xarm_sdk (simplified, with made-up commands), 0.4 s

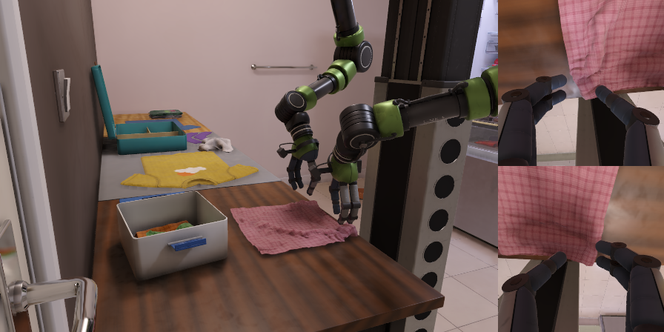R 156 -108 70, -4 -1 -100, 18 -98 0, 39, tips 0 -28 145, 12 27 146, -12 28 146. L 154 90 70, -4 1 -100, -18 -98 0, 38, tips 0 28 146, 12 -27 147, -12 -27 147. Base. Camera 627 792 425, -31 -91 -28, -95 32 1
right.set_servo_cartesian([155.5, -107.9, 70.0, 179.8, 2.3, 10.6])
right.set_gripper_position(261)
right.move_thumb(0.0, -28.3, 145.2)
right.move_index(11.5, 27.5, 146.5)
right.move_middle(-11.5, 27.6, 146.5)
left.set_servo_cartesian([153.8, 90.1, 69.9, 179.9, 2.3, -10.1])
left.set_gripper_position(257)
left.move_thumb(0.0, 28.2, 145.5)
left.move_index(11.5, -26.9, 146.5)
left.move_middle(-11.5, -27.1, 146.5)
base.move(0.0, 0.0, 0.0)

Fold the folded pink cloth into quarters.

right.set_servo_cartesian([193.1, -111.4, 72.0, 180.0, 1.2, 41.6])
right.set_gripper_position(263)
right.move_thumb(0.0, -29.0, 144.8)
right.move_index(11.5, 27.6, 146.4)
right.move_middle(-11.5, 28.0, 146.1)
left.set_servo_cartesian([192.8, 88.3, 71.1, 179.8, 1.2, -41.6])
left.set_gripper_position(261)
left.move_thumb(0.0, 28.5, 145.9)
left.move_index(11.5, -27.2, 146.6)
left.move_middle(-11.5, -27.4, 146.6)
base.move(0.0, 0.1, 0.0)
